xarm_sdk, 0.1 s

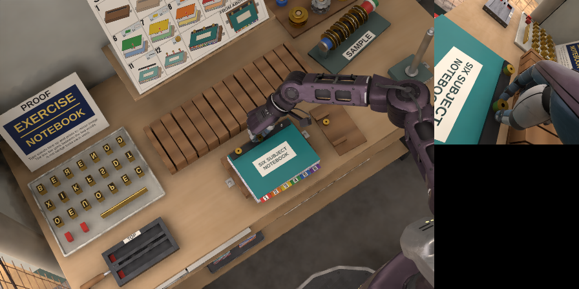R 570 -101 86, 0 2 -100, 30 95 2, 2, tips 10 31 105, 15 54 105, 6 37 58, -8 34 53, -18 33 47. Base. Camera 140 264 1413, 34 -18 -92, -64 -76 -9
arm.set_servo_cartesian([569.6, -100.8, 86.1, 179.0, -0.4, 162.4])
arm.set_gripper_position(26)
arm.move_thumb(9.7, 30.8, 104.5)
arm.move_index(15.5, 54.3, 105.1)
arm.move_middle(5.6, 37.4, 58.4)
arm.move_ring(-8.4, 34.0, 53.0)
arm.move_little(-18.0, 32.9, 47.1)
base.move(0.0, 0.0, 0.0)

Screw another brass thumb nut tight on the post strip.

arm.set_servo_cartesian([569.6, -101.1, 86.3, 179.0, -0.4, 162.4])
arm.set_gripper_position(0)
arm.move_thumb(16.9, 45.2, 99.4)
arm.move_index(14.6, 42.4, 101.2)
arm.move_middle(5.6, 37.4, 57.6)
arm.move_ring(-8.4, 34.0, 53.2)
arm.move_little(-17.7, 32.9, 47.0)
base.move(0.1, 0.2, 0.0)
